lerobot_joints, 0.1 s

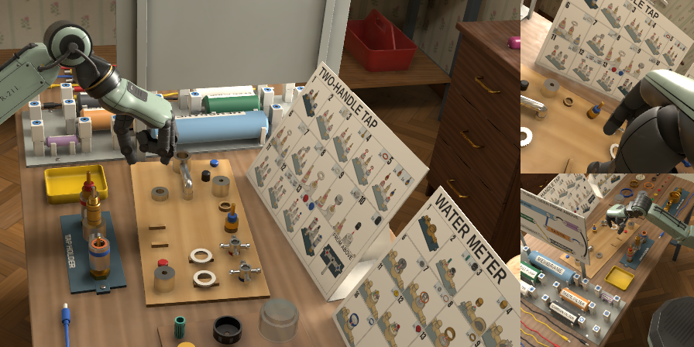R joints -30 5 116 -18 -86 25, 549 212 169, 4 0 -100, 100 1 4, 24, tips 19 26 149, 20 86 150, 8 52 89, -13 48 80. Torso joints 757. Base. Camera 620 -978 929, 10 83 -55, 99 -6 9
{"j1.pos": -29.7, "j2.pos": 5.3, "j3.pos": 115.8, "j4.pos": -18.2, "j5.pos": -85.8, "j6.pos": 24.9, "grip.pos": 21, "thumb_x.pos": 19.1, "thumb_y.pos": 26.3, "thumb_z.pos": 148.6, "index_x.pos": 19.7, "index_y.pos": 86.3, "index_z.pos": 150.2, "middle_x.pos": 8.0, "middle_y.pos": 52.1, "middle_z.pos": 89.4, "ring_x.pos": -13.4, "ring_y.pos": 48.1, "ring_z.pos": 79.7, "t1.pos": 756.9, "forward.pos": 0.0, "left.pos": 0.0, "turn_left.pos": 0.0}

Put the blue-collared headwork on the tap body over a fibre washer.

{"j1.pos": -24.6, "j2.pos": 9.9, "j3.pos": 108.3, "j4.pos": -12.1, "j5.pos": -80.1, "j6.pos": 16.5, "grip.pos": 20, "thumb_x.pos": 19.0, "thumb_y.pos": 26.3, "thumb_z.pos": 148.5, "index_x.pos": 19.5, "index_y.pos": 85.6, "index_z.pos": 150.1, "middle_x.pos": 7.9, "middle_y.pos": 52.1, "middle_z.pos": 90.0, "ring_x.pos": -13.3, "ring_y.pos": 48.1, "ring_z.pos": 79.8, "t1.pos": 756.9, "forward.pos": -0.2, "left.pos": 0.0, "turn_left.pos": 0.0}
